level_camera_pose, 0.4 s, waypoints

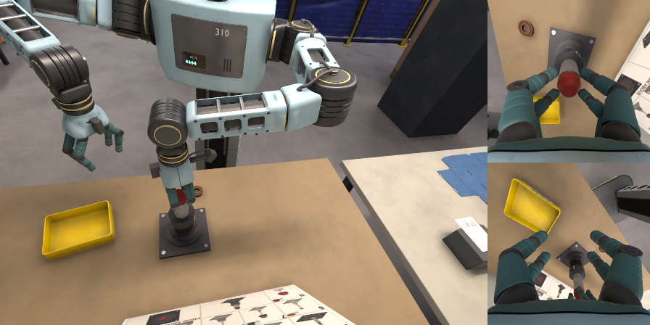R -304 463 428, 1 100 0, 51 0 86, 60, tips 19 -38 131, 19 38 131, -19 38 131, -19 -39 131. L -102 503 346, 0 100 0, 41 0 -91, 30, tips 19 23 131, 19 -23 131, -19 -23 131, -19 23 131. Base. Camera 1544, 8 73 68, 99 -11 0
R424616357501600500551500586060t500500500i500500500m500500500r500500500 L475626337500600500541500409030t500500500i500500500m500500500r500500500 B500500500

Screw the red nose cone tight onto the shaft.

R424616357500600500551500586060 L475626337500600500541500409000t500489500i500511500m500511500r500489500
